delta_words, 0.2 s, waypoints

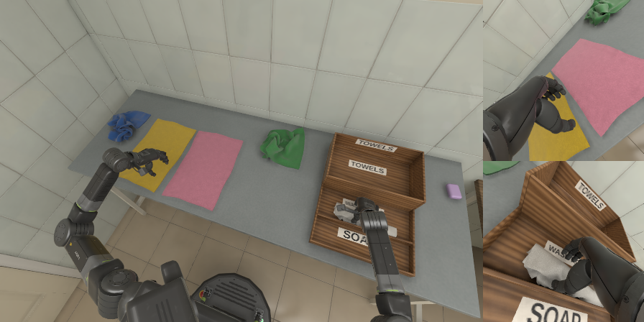R 408 970 335, 0 100 0, 45 0 89, 61, tips 15 11 125, 21 90 126, 4 82 126, -12 84 122, -27 82 111. L -431 857 527, 0 100 0, -54 0 -84, 59, tips 15 -10 125, 21 -84 125, 4 -84 125, -13 -85 122, -28 -87 109. Base. Camera 1010, -6 84 54, 100 7 0

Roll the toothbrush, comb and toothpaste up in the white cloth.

R down 11 tipaway 0 close 2t500504499i500501500m500498499r500499500l499502498 L right 0 open 1t500500500i500500500m500500500r500500500l500500500 B500500500
